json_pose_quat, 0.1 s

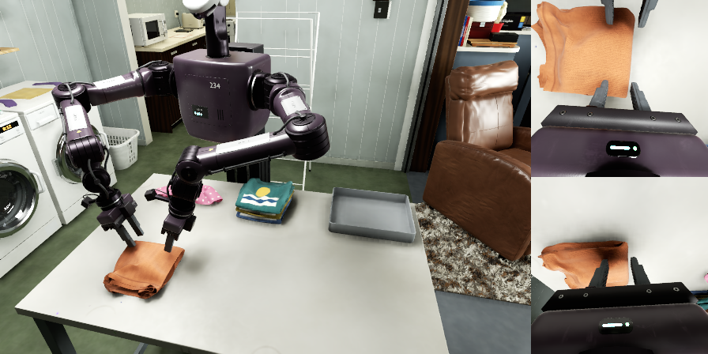R 487 -64 854, -9 33 -94, -97 -26 0, 40. L 458 49 853, 9 -33 -94, -97 -26 0, 40. Base. Camera 1028 622 1513, -78 -37 -51, -42 91 -1
{"right": {"position": [0.487, -0.064, 0.854], "rotation": [0.104, -0.781, 0.600, 0.137], "gripper": 0.040}, "left": {"position": [0.458, 0.049, 0.853], "rotation": [0.105, 0.781, -0.599, 0.142], "gripper": 0.040}, "base": [0.000, 0.000, 0.000]}

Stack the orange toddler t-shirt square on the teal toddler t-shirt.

{"right": {"position": [0.484, -0.063, 0.848]}, "left": {"position": [0.455, 0.049, 0.848], "rotation": [0.106, 0.782, -0.599, 0.139]}}
